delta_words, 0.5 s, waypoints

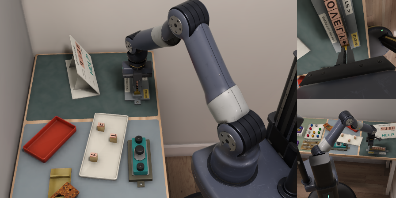R -25 1198 1219, 0 100 -1, 100 0 6, 6. Base. Camera 1252, 1 72 69, 100 -2 0

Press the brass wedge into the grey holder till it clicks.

R left 1 up 23 tipaway 0 open 39 B500501500
